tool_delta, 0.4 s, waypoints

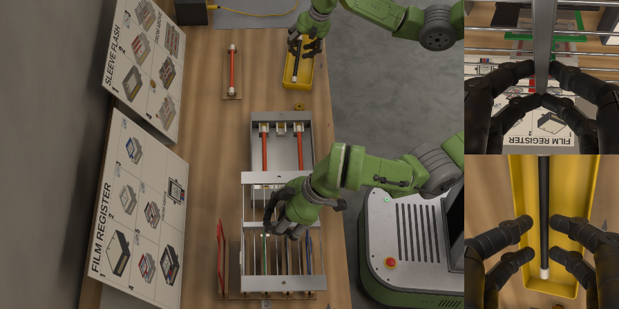R 148 1292 1205, -26 96 4, 95 27 -16, 14, tips 19 -15 147, 18 15 146, -18 15 146, -18 -15 146. L 41 1095 537, -47 88 1, -1 1 -100, 8, tips 18 12 146, 18 -12 146, -18 -5 143, -18 5 143. Base. Camera 1349, -4 84 54, 100 4 0

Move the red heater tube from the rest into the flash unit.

R491438493511498495506t500498500i500503501m500503501r500498500 L500500499500500500492t500482490i501524488m500517490r500483491 B500500500
